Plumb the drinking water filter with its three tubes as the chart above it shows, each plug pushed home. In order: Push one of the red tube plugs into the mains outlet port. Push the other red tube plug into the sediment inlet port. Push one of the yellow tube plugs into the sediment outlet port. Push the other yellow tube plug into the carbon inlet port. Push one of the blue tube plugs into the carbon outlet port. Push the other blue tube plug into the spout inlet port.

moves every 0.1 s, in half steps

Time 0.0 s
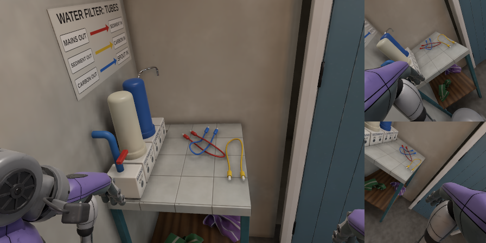C528 R553588296500600500517500598096t515488623i521606624m504606625r487607622e604574233 L462583320500600500482500402096t515512623i521394624m504394625r487393622e438595257

hold
B500499501
B502498503
B504495506
B505492510
B507489513
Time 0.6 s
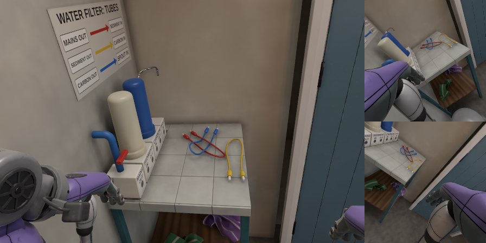C528 R553588298500600500516500599096t515488623i521606624m504606625r487607622e605574236 L461584320500600500484500401096t515512623i521394624m504394625r487393622e439595257

B509487516
B510485519
B512483522
B514481524
B515479527
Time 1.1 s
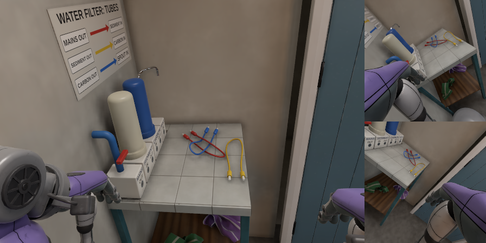C528 R553588306500600500508500600096t515488623i521606624m504606625r487607622e610574248 L460583321500600500492500400096t515512623i521394624m504394625r487393622e443595257

B516477530
B518474532
B519473534
B521471537
B522469540
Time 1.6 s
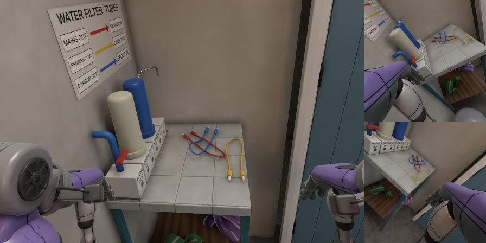C528 R552588320500600500496500600096t515488623i521606624m504606625r487607622e616574269 L459583323500600500504500400096t515512623i521394624m504394625r487393622e449595257

B523467542
B524466543
B525465544
B526465545
B527464548
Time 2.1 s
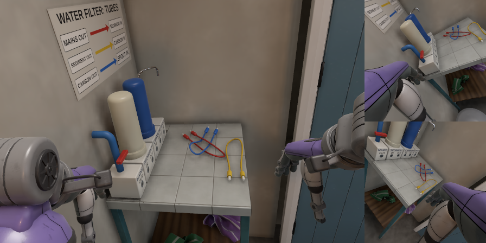C528 R549588337500600500479500598096t515488623i521606624m504606625r487607622e619574298 L456583325500600500521500402096t515512623i521394624m504394625r487393622e457595258

B527463548
B527462548
B528462548
B528462549
B528461550
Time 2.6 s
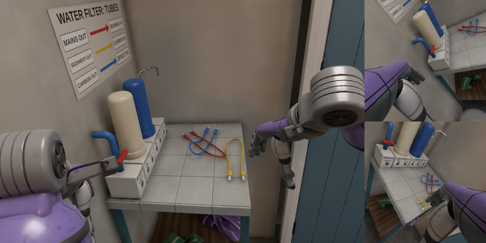C528 R541588356500600500461500592096t515488623i521606624m504606625r487607622e618574331 L452583327500600500538500408096t515512623i521394624m504394625r487393622e465595262

B528461550
B528462549
B528462549
B528462549
B527463547
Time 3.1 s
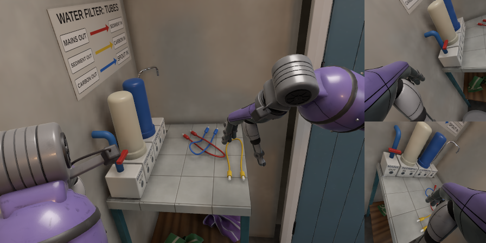C528 R530588374500600500445500583096t515488623i521606624m504606625r487607622e610574363 L448583328500600500555500417096t515512623i521394624m504394625r487393622e473595266

B526464546
B526464546
B524466544
B523468542
B522469539
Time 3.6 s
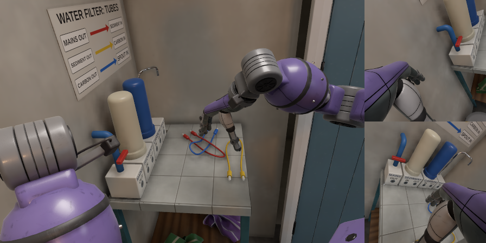C528 R517588387500600500432500573096t515488623i521606624m504606625r487607622e598574390 L444583328500600500568500427096t515512623i521394624m504394625r487393622e480595271

B522470538
B521471536
B519473535
B517475532
B516477530
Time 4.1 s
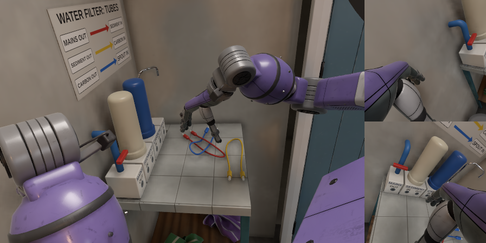C528 R506588396500600500422500563096t515488623i521606624m504606625r487607622e585574410 L441583328500600500578500437096t515512623i521394624m504394625r487393622e484595277

B515479526
B513482523
B511484520
B509486518
B508489514
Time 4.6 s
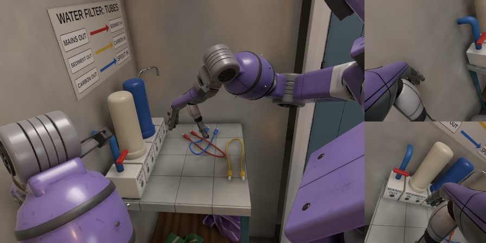C528 R498588401500600500417500556096t515488623i521606624m504606625r487607622e576574421 L439584327500600500583500444096t515512623i521394624m504394625r487393622e486595280

B506491512
B504493508
B503495505
hold
hold
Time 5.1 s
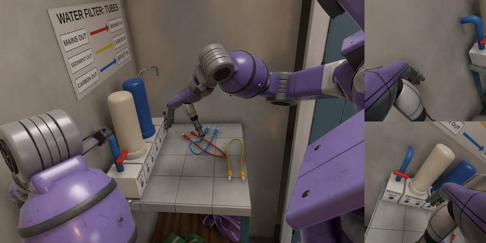C528 R495588402500600500416500554096t515488623i521606624m504606625r487607622e573574425 L439583327500600500584500446096t515512623i521394624m504394625r487393622e487595281

hold
hold
hold
hold
Rm500499500
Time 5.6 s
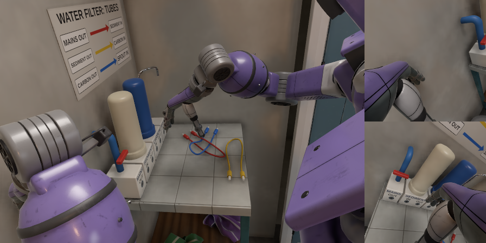C528 R495588402500600500416500554096t515488623i521606624m504606625r487607622e573574425 L439583327500600500584500446096t515512623i521394624m504394625r487393622e487595281

Ri498500500m500485500r500492501
Ri496500500m500453485r500462496
Ri495500500m501446465r502438471
Rm502461454r503449450
Ri498500500m502484466r503476456
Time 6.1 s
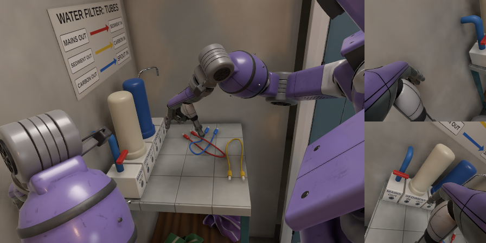C528 R495588402500600500416500554072t515488623i516604624m505546584r490541582e573574425 L439583327500600500584500446096t515512623i521394624m504394625r487393622e487595281

Rr501496475
hold
Rr500501496
hold
R497502497496500501500r500500499
R496504489491502504500
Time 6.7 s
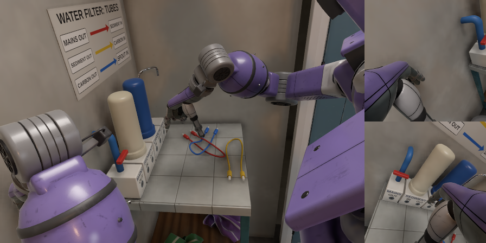C528 R495588402500600499416500554072t515488623i515606624m506543575r490540566e573574425 L439583327500600500584500446096t515512623i521394624m504394625r487393622e487595281

R492506483483504506500e504502501
R489506476475506507500e507498503
R485506468467508509500e509500502
R484506463459512511500e510504500
R483504457451514510500e513506501
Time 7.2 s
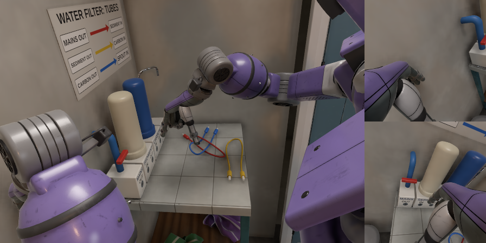C528 R491590393491596473419509559072t515488623i515606624m506543575r490540566e575575425 L439583327500600500584500446096t515512623i521394624m504394625r487393622e487595281

R481496451443518510500e513506501
R481490447432522508500e516508501
R481482447424526506500e518508500
R479472449415530504500e520508500
R478458454406534500500e520508500
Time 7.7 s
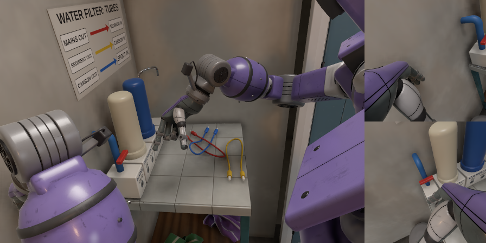C528 R485584377474560425431543558072t515488623i515606624m506543575r490540566e579577425 L439583327500600500584500446096t515512623i521394624m504394625r487393622e487595281

R476448466398538493500e520508500
R476440483393540488500e523508501
R474432501384542484500e525508501
R472428522379542479500e524508499
R471430547372542474500e526508499
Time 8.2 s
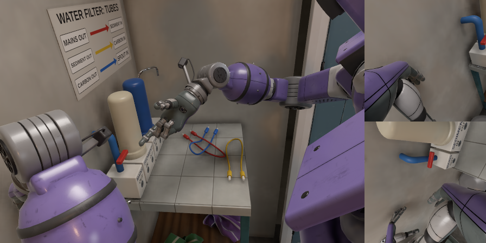C528 R477564374443477421455589506072t515488623i515606624m506543575r490540566e584579425 L439583327500600500584500446096t515512623i521394624m504394625r487393622e487595281

R472436571365542471500e526508499
R473450596361540470500e526508499
R477466615359538471500e526508499
R483484632353536472500e526506499
R491506641352534478500
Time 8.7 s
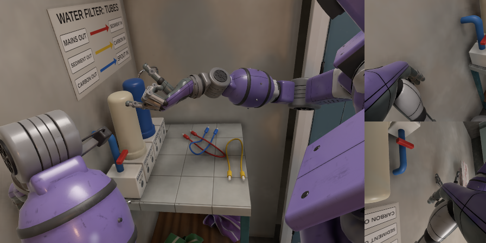C528 R469551405415448511462544419072t515488623i515606624m506543575r490540566e591580425 L439584327500600500584500446096t515512623i521394624m504394625r487393622e487595281

R500526645353536484500
R512548643354536488500
R523564638356538496500e524502499
R534580632361542501500e522502499
R544592620367546508500e522502497
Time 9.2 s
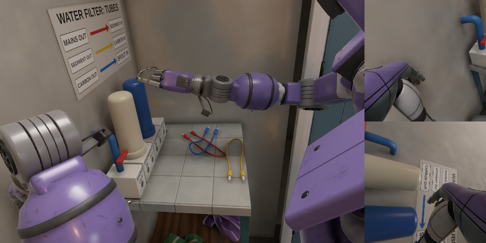C528 R474568446429520568436441451072t515488623i515606624m506543575r490540566e598581425 L439584327500600500584500446096t515512623i521394624m504394625r487393622e487595281

R555598603378550512500e520502498
R562602589386554514500e518502498
R569604573395558514500e516502499
R572598558405560514500e516500499
R573594544417560514500e514500499
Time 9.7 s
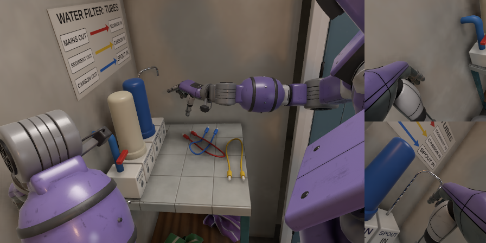C528 R492597468452576544449435556072t515488623i515606624m506543575r490540566e603581424 L439583327500600500584500446096t515512623i521394624m504394625r487393622e487595281

R575588533425560514500e512500498
R574580521435558512500e512498498
R568568512446554507500e510498500
R565562507454550504500e506500501
R558552502462546502500e506500499
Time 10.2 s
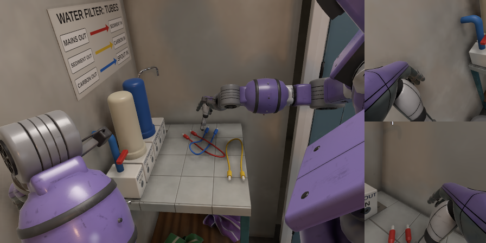C528 R512619472459590518497479598072t515488623i515606624m506543575r490540566e607581424 L439584327500600500584500446096t515512623i521394624m504394625r487393622e487595281

R549540500472540502500e504498499
R538532498478532501500e504498499
R530524496484522499500e502500500
R520514498487516499500e502500500
R512508498
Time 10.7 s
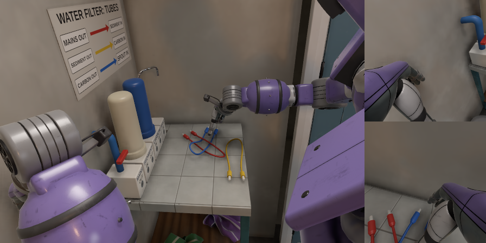C528 R522627471462592510524499597072t515488623i515606624m506543575r490540566e608581424 L439584327500600500584500446096t515512623i521394624m504394625r487393622e487595281

hold
R500500500500500500500
hold
hold
R476506495500516500500t500504501i500497501
R452510488500532500500t500509502i500491502
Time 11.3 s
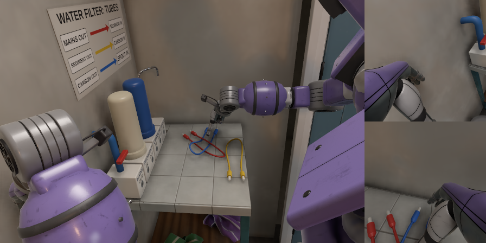C528 R519628470463592512532501595068t515490624i515604624m506543575r490540566e605582423 L439583327500600500584500446096t515512623i521394624m504394625r487393622e487595281

R435510483500538500500t500512501i500489501
R433508484502538500500t500512500i500488499
R437510483502536498500t500510495i500489492
R441510484500536500500t500510489i500487485
R444510485500536500500t501511484i501489485
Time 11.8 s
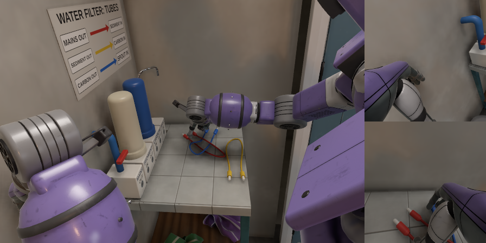C528 R502630467469592524563501578036t516510617i515580614m506543575r490540566e576590416 L439583327500600500584500446096t515512623i521394624m504394625r487393622e487595281

R452512486500538500500t501509487i501490491
R465512489502538500500t501511493i501491497
R478512492502534500500t499503498i500499498m500500499
R489508496500520500500t500510497i501493497m500500497r500500498
Rt500502499i500498500m500501500r499500500
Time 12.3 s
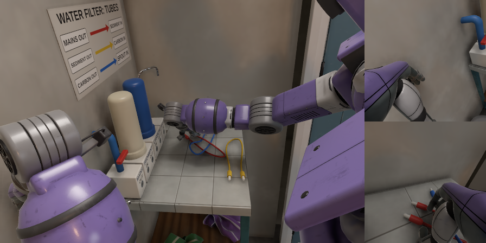C528 R496633465477592532582500558018t516524606i517569606m506543573r490540565e556586408 L439584327500600500584500446096t515512623i521394624m504394625r487393622e487595281

Rt501502500i500498501m500500501r500500501
Rt501500500r500500501
R498502502t500502499i500496499m500500499r500500499
R490514510500502500500t500503500i500497500m499500500r500501500
R483526518500506500500t500503499i500497499m500500499
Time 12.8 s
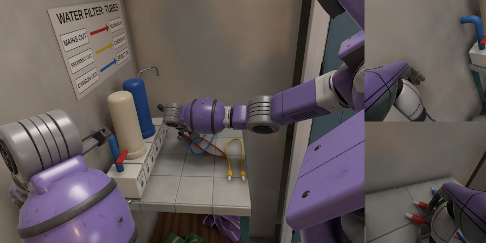C528 R494635467478592532582500557014t517526606i517567607m506543574r490541566e554585407 L439583327500600500584500446096t515512623i521394624m504394625r487393622e487595281

R484530514t501507498i501494498m500500497r500500497
R491524508t500499500i500499500m500500501r500499500
R499514504t500498501i500502501
Rr500500502
hold
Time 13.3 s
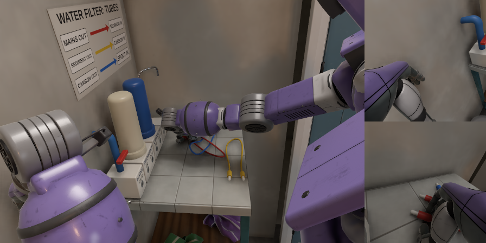C528 R493640468478592532583500556013t517527606i518566607m506543574r490540566e548582405 L439583327500600500584500446096t515512623i521394624m504394625r487393622e487595281

hold
hold
hold
Rt500504501i500496501
hold
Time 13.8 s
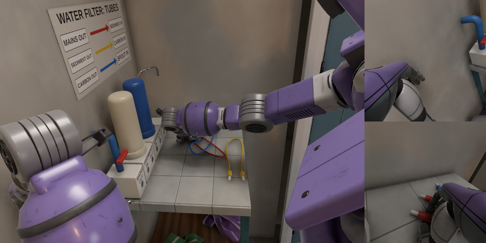C528 R493640468478592532583500556011t517528607i518565608m506543574r490540566e548582405 L439583327500600500584500446096t515512623i521394624m504394625r487393622e487595281

Rt500504500i500495500
Rt500503500i500495500
Ri501495500
Rt500502500i501495500
Rt500501500i500499500
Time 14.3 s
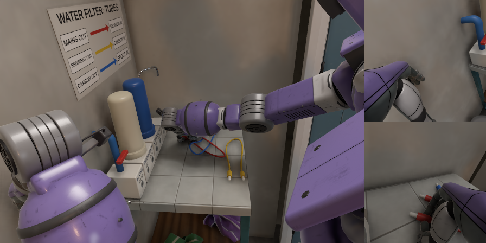C528 R493640468478592532583500556004t517532607i519559609m506543574r490540566e548582405 L439583327500600500584500446096t515512623i521394624m504394625r487393622e487595281

Rt500502498i500497498m500500499r500500499
Rt501506497i501494496m500500497r500500497
Rt501508496i502491495
R500492498m500500497r500500497
R500476498m500500497r500500497
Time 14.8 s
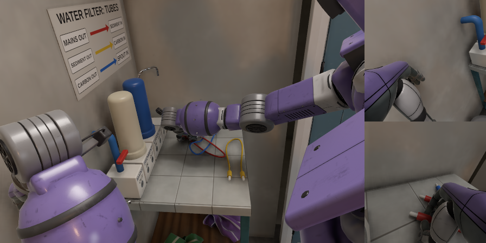C528 R493638468478592532583500556002t518533606i519558607m506543571r490540562e548582405 L439584327500600500584500446096t515512623i521394624m504394625r487393622e487595281

R499462496500496500500t500504498i500495498m500500497
R498450490500492500500t500503499m500500497r500500497e530504524
R498442482498488502500m500500497
R497434468498482502500t500504498i501494497m500500497r500501497
R496432452498478502500t500505497i501493496m500500497
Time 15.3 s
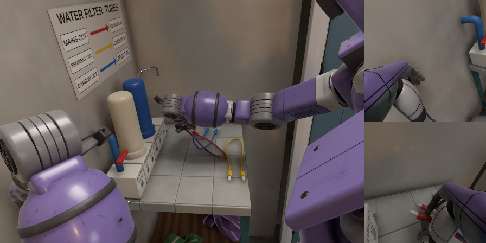C528 R492623462473592529576502565002t518533606i518558608m506543566r490541558e557584410 L439583327500600500584500446096t515512623i521394624m504394625r487393622e487595281

R493438438498478502500t501506497i502492496r500501498
R491450428497478503500t501507496i502491495m500501498r500501499
R490458422496478501500t501508496i502490495r500501499
R488468423496480501500m500501499r500501499e506502501
R484478424498480502500r500501499e507466531
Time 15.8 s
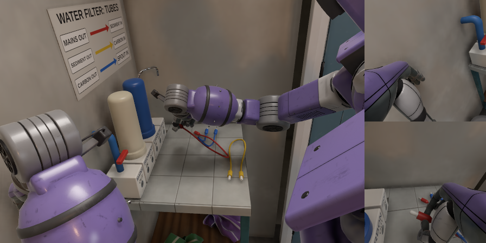C528 R489611442465591521561505579002t518534606i519558608m506545563r490543556e562587411 L439583327500600500584500446096t515512623i521394624m504394625r487393622e487595281

R485486428498482502500e506438550
R490494426496484499500e498444537
R487498419494482499500e488460519
R484504414494480501500e482478504
R481510412496480501500e479494490
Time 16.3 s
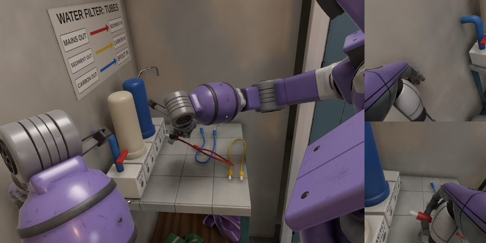C528 R485610420461591513547507588002t518534606i519558608m506545563r490543556e561576419 L439583327500600500584500446096t515512623i521394624m504394625r487393622e487595281

R478518415496478501500t501506497i501492496e477508480
R476526417496478501500t500503498i500494497e479516476
R475534420496478501500t500502499i500495498e480522474
R473540430497478503500e482522473
R473550440494478501500i501495497r500500501e487522476
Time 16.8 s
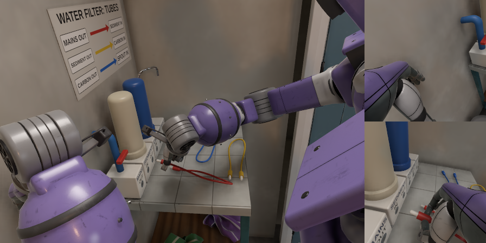C528 R478619398459591502528510596003t518533606i518558609m506545563r490543556e555580412 L439584327500600500584500446096t515512623i521394624m504394625r487393622e487595281

R474550454496478501500t500503498e492518481
R477550468496482501500t500504498i501493496e497516484
R479548480497486503500t500505497e499514486
R484540491498492502500t501506497i502492496r500500499
R485532497t501507497i502491495
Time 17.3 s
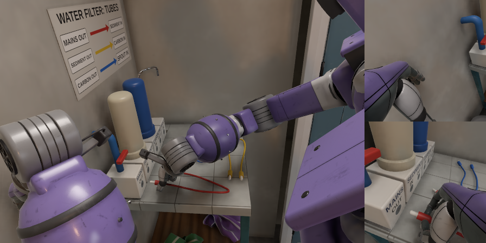C528 R473632392458591495515512598003t518533606i519558608m506545563r490543556e553584408 L439583327500600500584500446096t515512623i521394624m504394625r487393622e487595281

R484520501t501506497e495512485
R482508504500500500500t500503498i501495497e491508488
R484500503t500503499
R490498500
R494498501r500500501
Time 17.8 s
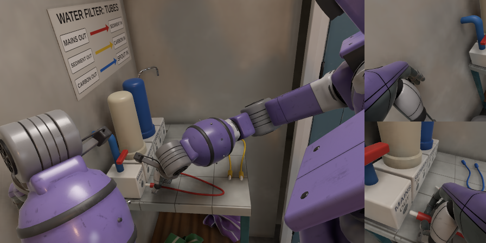C528 R469634392458591495515512598003t518533607i519558608m506545563r490543556e551586405 L439583327500600500584500446096t515512623i521394624m504394625r487393622e487595281

hold
hold
hold
hold
R495502503
R487502507
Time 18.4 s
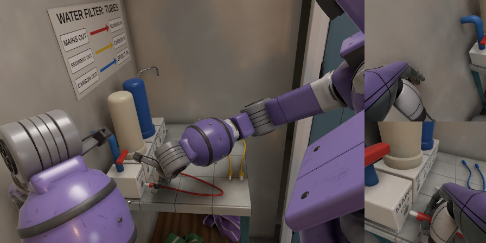C528 R468634393458591495515512598003t518533607i519558608m506545563r490543557e551585405 L439583327500600500584500446096t515512623i521394624m504394625r487393622e487595281

R487500505
R492500502
R494500501
R494498499
R494494499
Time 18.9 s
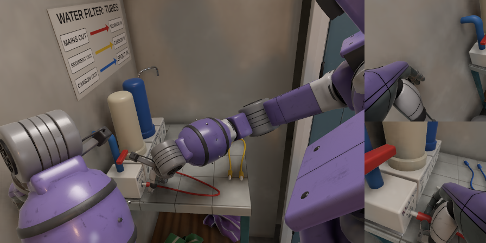C528 R466634393458591495515513598003t518533607i519558608m506545563r490543557e549585404 L439583327500600500584500446096t515512623i521394624m504394625r487393622e487595281

R494494501
R492494502
R492496500t500504497i500494497
R494496499t501505497i500493497
Rt501506497r500500499
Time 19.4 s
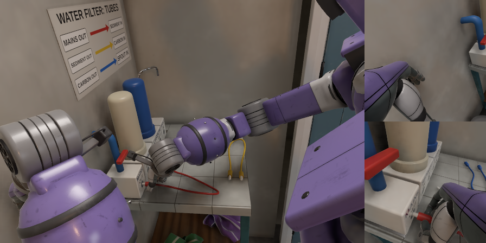C528 R465633394458591495515512598003t517533606i518558608m506545563r490543557e548584403 L439583327500600500584500446096t515512623i521394624m504394625r487393622e487595281

Rt502507497i502491496
Rt502508496i502490495
Rt502510495i503489494
Rt502516491i503484490
R495498497t502516491i502483489
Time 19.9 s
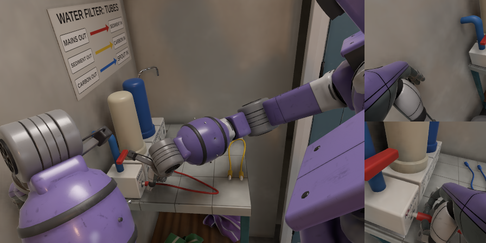C528 R465633394458591495516513598002t518534606i520558608m506545563r490543556e549584403 L439583327500600500584500446096t515512623i521394624m504394625r487393622e487595281

R493496495t502517491i501482489
R489496496
R485498497
R483498497
R481496498
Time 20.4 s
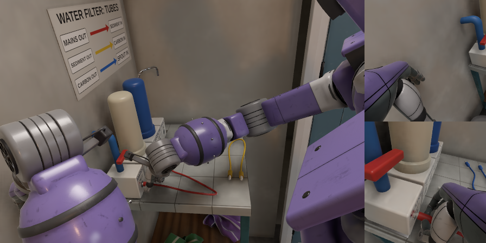C528 R463633394458591495516512598002t517534606i518558608m506545563r490543556e547584402 L439583327500600500584500446096t515512623i521394624m504394625r487393622e487595282

R479496498
R477496499
R479498498
R483496497
hold
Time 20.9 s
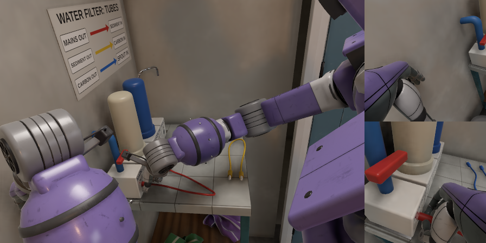C528 R461633394458591495516512598002t516535605i518558608m506545563r490543556e546584401 L439583327500600500584500446096t515512623i521394624m504394625r487393622e487595282

R495498497
R507498496
R507500496
hold
hold
hold
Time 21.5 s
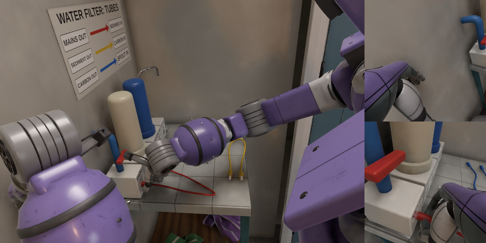C528 R462633394458591495515512598002t518534606i518557608m506545563r490543556e547584402 L439584327500600500584500446096t515512623i521394624m504394625r487393622e487595281

R499498496t501513493i503486492
R500496498t500505498i501495498
R509480504502508500500t500499500i501500500e497488505
R521462512504516499500t500499500i500501500
R533462530505526497500t500498500i499502499
